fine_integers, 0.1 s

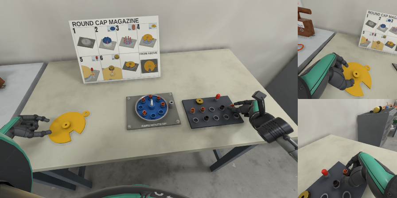R 533 -257 33, 50 49 -71, 70 -71 0, 15, tips 15 26 125, 15 68 126, 7 43 74, -10 40 66, -21 39 59. L 247 457 64, 50 -51 -70, -71 -71 1, 27, tips 15 -18 125, 15 -76 126, 6 -43 74, -10 -40 66, -21 -39 60. Base. Head 13 49. Camera 93 18 532, 61 15 -78, 23 -97 -1
53292,-25671,3299,-24699,-10101,-10177,1506,1540,2565,12462,1507,6823,12591,655,4318,7436,-973,4048,6569,-2099,3927,5941,24744,45731,6394,24513,-10097,10159,2682,1539,-1785,12458,1513,-7600,12587,619,-4334,7394,-1008,-4029,6594,-2149,-3943,5953,0,0,0,2349,8479

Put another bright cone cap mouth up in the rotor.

53312,-25644,3257,-24699,-10093,-10179,843,1490,3065,12462,1507,6223,12591,650,4328,7456,-979,4040,6574,-2079,3899,5866,24748,45743,6386,24512,-10095,10160,2671,1543,-1790,12459,1510,-7581,12588,664,-4321,7382,-1009,-4027,6600,-2126,-3954,5953,-4,-3,0,2349,8479
